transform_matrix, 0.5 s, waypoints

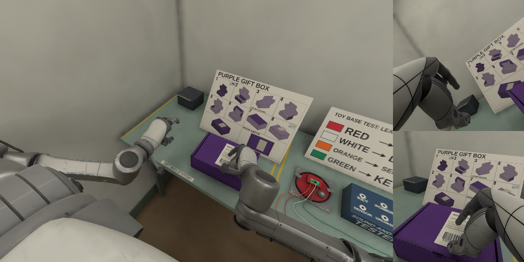R 503 153 121, 16 54 -83, 98 4 21, 23, tips 14 21 135, 17 73 136, 7 47 81, -11 44 71. L 475 378 173, 73 10 -67, -67 -6 -74, 35, tips 13 -16 134, 16 -86 135, 7 -47 80, -11 -44 71. Base. Head 33 46. Camera 121 47 659, 58 38 -72, 54 -84 0
right matrix: -0.144 0.977 0.156 0.503 0.843 0.039 0.536 0.153 0.518 0.209 -0.829 0.121; gripper: 0.023; thumb: 0.014 0.021 0.135; index: 0.017 0.073 0.136; middle: 0.007 0.047 0.081; ring: -0.011 0.044 0.071
left matrix: 0.117 -0.668 0.735 0.475 -0.993 -0.060 0.103 0.378 -0.025 -0.742 -0.670 0.173; gripper: 0.035; thumb: 0.013 -0.016 0.134; index: 0.016 -0.086 0.135; middle: 0.007 -0.047 0.080; ring: -0.011 -0.044 0.071
base: 0.000 0.000 0.000
head: 0.575 0.796

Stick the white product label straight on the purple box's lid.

right matrix: -0.145 0.977 0.157 0.524 0.844 0.040 0.535 0.056 0.516 0.210 -0.830 0.165; gripper: 0.035; thumb: 0.013 0.015 0.134; index: 0.017 0.086 0.136
left matrix: 0.117 -0.668 0.735 0.475 -0.993 -0.060 0.104 0.377 -0.025 -0.742 -0.670 0.173; gripper: 0.034
